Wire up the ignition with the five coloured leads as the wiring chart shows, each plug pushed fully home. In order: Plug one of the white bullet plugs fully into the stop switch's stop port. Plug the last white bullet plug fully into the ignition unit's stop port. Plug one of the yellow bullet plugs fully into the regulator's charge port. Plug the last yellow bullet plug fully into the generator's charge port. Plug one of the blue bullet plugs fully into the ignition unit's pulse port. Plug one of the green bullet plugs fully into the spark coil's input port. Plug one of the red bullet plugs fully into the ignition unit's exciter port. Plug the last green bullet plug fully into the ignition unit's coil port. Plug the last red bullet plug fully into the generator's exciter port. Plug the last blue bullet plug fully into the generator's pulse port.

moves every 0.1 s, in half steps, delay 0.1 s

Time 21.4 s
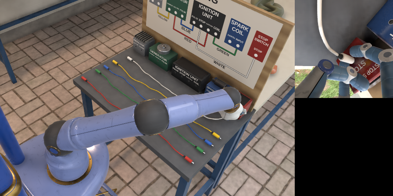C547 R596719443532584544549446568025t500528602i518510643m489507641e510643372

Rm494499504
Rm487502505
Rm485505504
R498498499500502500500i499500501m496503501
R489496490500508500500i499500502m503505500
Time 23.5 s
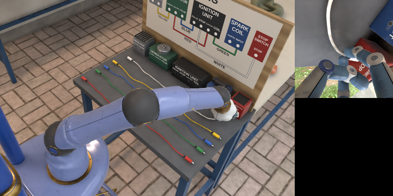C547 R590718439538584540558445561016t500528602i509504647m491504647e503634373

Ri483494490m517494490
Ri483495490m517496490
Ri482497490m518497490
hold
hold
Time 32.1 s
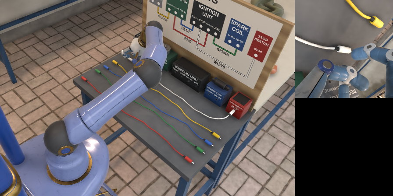C547 R491719526464587535438450560032t500528602i519511633m481511633e507652424

R502530499
R500522500
hold
R499502498
hold
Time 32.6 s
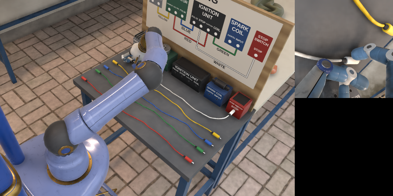C547 R491725526464587535438450561032t500528602i519511633m481511633e509655424

hold
Ri493496502m507496502
R500500500
Ri490494496m510494496
Ri488493492m512493492
hold
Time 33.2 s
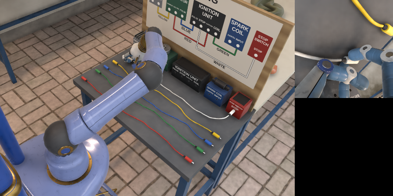C547 R491725526464586535438450561023t500528602i513508634m487508634e509655424

hold
Rt500500498i491498495
hold
Rm510498495
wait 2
R497488495500504500500
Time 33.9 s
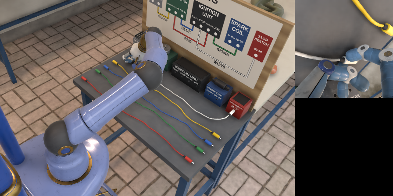C547 R491725526464586535438450561021t500528600i513505633m488505633e509655424

R493476487500510500500
R494464477500520500500
R500464467500532500500
R511474456500536500500
R522486451500536500500e483448442
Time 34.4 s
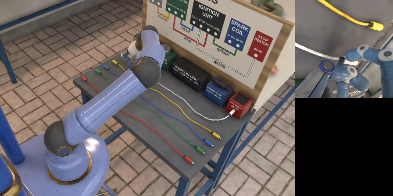C547 R491718521472587541450450571020t500528600i512504633m489504633e506645417

R528492449500538500500e480454445
R528492449500538500500
R528492447500536500500
R530494449498536501500
R531496453498536501500
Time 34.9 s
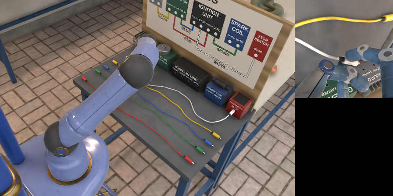C547 R499716507488586549478450583020t500528600i512504633m489504633e499631403

R532496455500536500500
R534496454500538500500
R537496453500538500500
R536496457500536500500
R539498459498536501500
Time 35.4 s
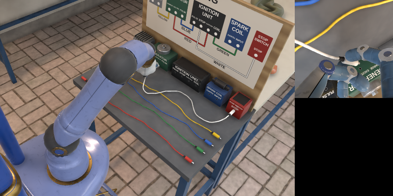C547 R509715495505586550508450586019t500528600i512504633m489504632e488621396

R541500460498538501500
R541500460499538498500
R544500464499538498500
R545502468500538500500
R549506475500538500500
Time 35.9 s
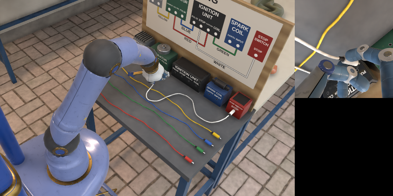C547 R521716485521587545537450578020t500528600i512504633m489504632e478615396

R549508483499538498500
R548510496499534498500
R546514509499530498500
R538516517499518498500
R529516524
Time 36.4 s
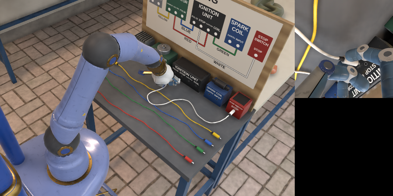C547 R535720484534587536559450563019t500528600i512504633m489504632e477617407

R518510514
hold
hold
hold
hold
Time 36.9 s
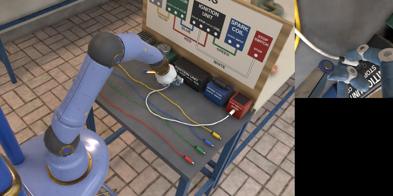C547 R537721486535587536559450563019t500528600i512504633m489504632e478618409

R509500502500498500500
R517500504500494500500
R522502507500494500500
R521500509500496500500
R517502510
R515500509502498499500
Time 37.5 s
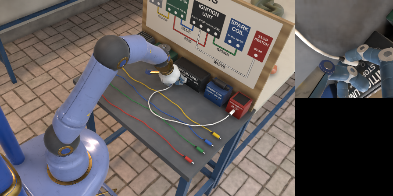C547 R541721487533587537557450565019t500528600i512504633m489504632e483620408

R510500508
R506498507
R503500505
R503500503
R503496503501500498500
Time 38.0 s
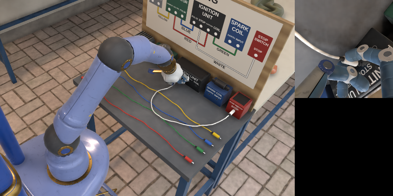C547 R544721489533586538556450565019t500528600i512504632m489503632e485622409

R503492503505500497500
R502492501505500497500
R502492501505500497500
hold
hold
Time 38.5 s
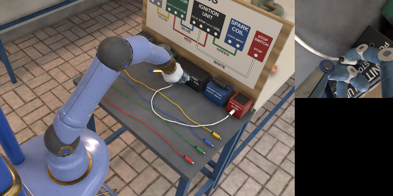C547 R544720490535584541555446564019t500528600i512503632m489502632e484621409

hold
R505498503
R507498504
R508498506
R508498506
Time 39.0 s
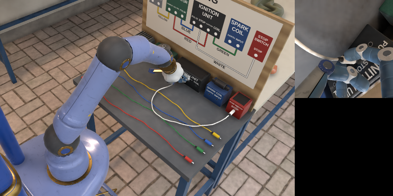C547 R545720490535584541555446563019t500528600i513502632m489501632e484622409

hold
hold
R500500500
R498500499
hold
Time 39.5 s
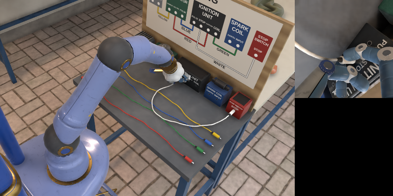C547 R545720491535584541555445563019t500528600i513501631m489500631e485622409

hold
hold
Ri510506503m490506503
Rt500500501i512511508m488511508
Ri511513507m489513507
Rt500500502i499503504m500504504
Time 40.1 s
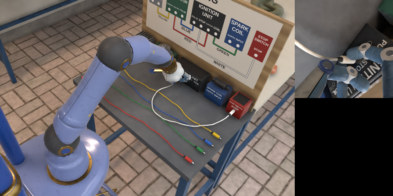C547 R545719491535584542555445563028t500528601i519507635m483506635e484621409

Ri493497502m507497502
Ri493495502m507495502
Ri493496502m506496502
Ri496497502m503498502
Ri498499503m501500503
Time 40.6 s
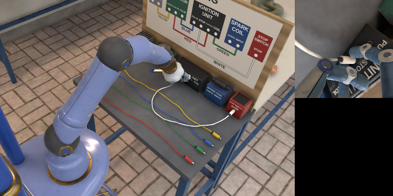C547 R545720491535584541555446563025t500528602i515508641m486508641e484621409

Ri501501504m499501504
Ri503502504m497502504
hold
R499498498
R491496490500502500500
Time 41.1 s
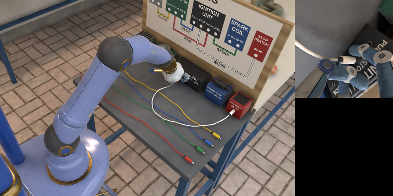C547 R545720490535584541555446563028t500528603i516510647m484509646e484621409

R481494482500506500500
R479492483500508500500
R483490484500506500500
R489494488
hold
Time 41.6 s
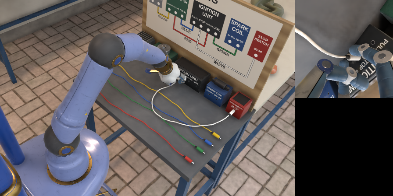C547 R541718486537584540558445561029t500528602i517510647m484510646e478618407

R500500500
hold
Ri492495500m507496501
Ri491495499m509495499
Ri490494498m510494498
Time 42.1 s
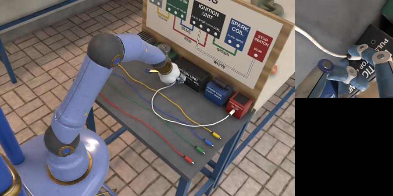C547 R541718486537584540558445561024t500528603i513508647m486508647e478618407

Ri492496497m508495497
Ri489494495m510494495
Ri486493493m514493493
Rt500500499i485493492m515493492
Rt500500498i483494490m517494490
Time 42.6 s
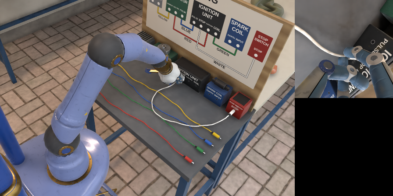C547 R541718486537584540558445561015t500528603i509503647m491503647e479618407

Ri482496490m517496490
Ri482497490m518497490
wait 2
R505500503
R510500508
R511500512
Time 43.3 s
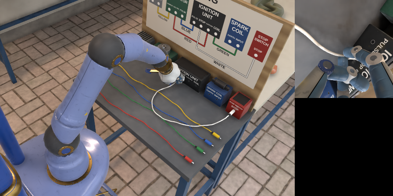C547 R542718487537584540558446561014t500528601i508502646m492502646e479618407

R512498513
R512498513
R514498513t500499499i493507499m508508498
R514498513m510510498
R514498513m510509498
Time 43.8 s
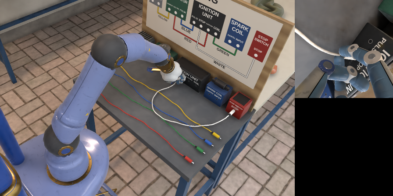C547 R543718488537584539558446561016t500528600i509495644m491495644e481619409

Rt500500501m511509498
R509498510m511509498
R503498505t500501502
R500498500
R495500495
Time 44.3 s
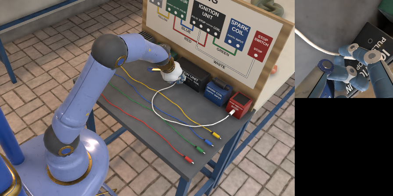C547 R543718488537584539558446561016t500528602i509495644m492496644e481620409

R494500493
R497498497
R500498500t500499498m507503498
Ri492504498m510502496
Rt500500499i492505498m514502494
Rt500500501i507504500m498507499
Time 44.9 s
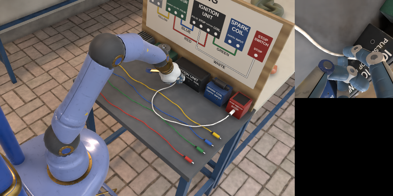C547 R542718487537584540558446561015t500528600i510502646m492502646e479618408

Rm495508499
Rt500500501i507504499m494506499
Rt500500501i507504499m493504499
Ri506504500m490502501
Rt500500498i501503501m494501502
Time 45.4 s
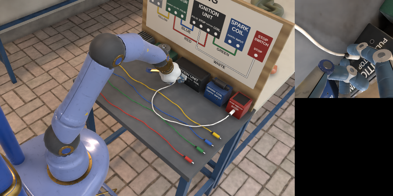C547 R542718487537584540558446561025t500528602i518506645m487509644e479618408

Ri498502502m498500503
Ri497501501
Rm502500501
Rt500500501i498500500
hold
